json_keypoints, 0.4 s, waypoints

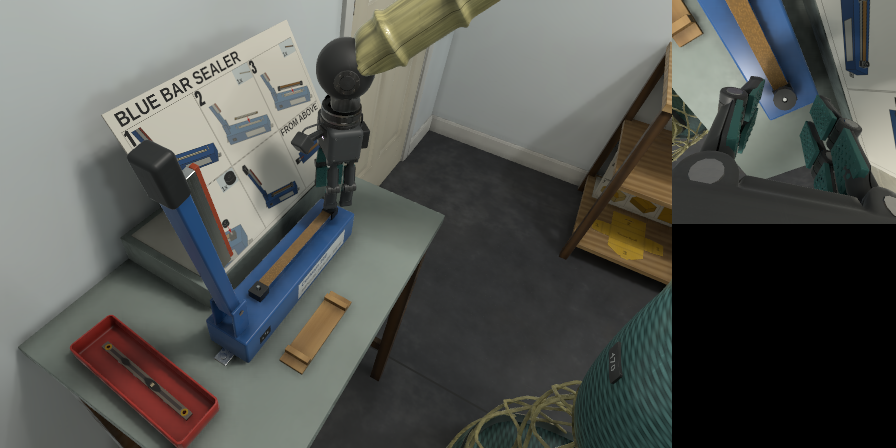R 710 -108 132, 0 0 -100, 65 -76 0, 50. Camera 503 452 657, 23 -66 -72, -91 -40 8
{"arm": {"points": [709.4, -108.1, 251.7, 687.1, -81.6, 131.7, 732.7, -134.3, 131.7]}}

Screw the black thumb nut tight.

{"arm": {"points": [680.2, -104.0, 330.2, 648.9, -88.3, 210.2, 711.2, -119.6, 210.1]}}
